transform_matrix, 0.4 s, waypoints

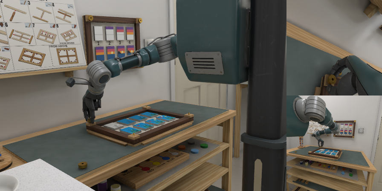R 568 92 65, 0 0 -100, 95 -32 0, 27, tips 15 26 125, 24 67 125, 6 67 125, -10 43 56, -22 42 51. Base. Camera -318 698 357, 68 -71 -19, -73 -69 -4
matrix: 0.325 0.946 -0.003 0.568 0.946 -0.325 -0.001 0.092 -0.002 -0.003 -1.000 0.065; gripper: 0.027; thumb: 0.015 0.026 0.125; index: 0.024 0.067 0.125; middle: 0.006 0.067 0.125; ring: -0.010 0.043 0.056; little: -0.022 0.042 0.051
base: 0.000 0.000 0.000

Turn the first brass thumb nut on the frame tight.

matrix: -0.402 0.916 -0.006 0.568 0.916 0.402 0.003 0.091 0.005 -0.004 -1.000 0.065; gripper: 0.029; thumb: 0.015 0.024 0.125; index: 0.024 0.068 0.125; middle: 0.006 0.069 0.125; ring: -0.010 0.041 0.063; little: -0.021 0.039 0.058
